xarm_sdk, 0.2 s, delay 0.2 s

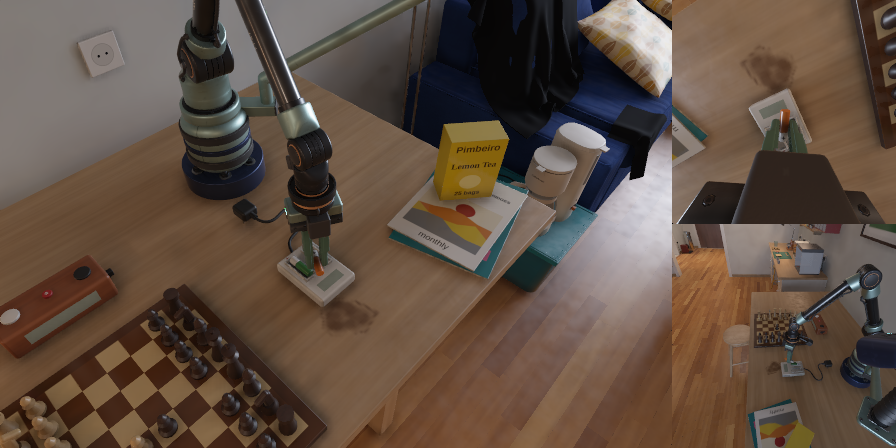R 314 210 78, 0 0 -100, 26 -97 0, 12. Camera 822 240 710, -68 0 -73, 2 100 -1
arm.set_servo_cartesian([314.4, 209.7, 77.8, -179.9, -0.2, 15.0])
arm.set_gripper_position(131)

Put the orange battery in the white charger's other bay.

arm.set_servo_cartesian([264.7, 205.9, 58.4, -180.0, 0.1, 44.3])
arm.set_gripper_position(0)
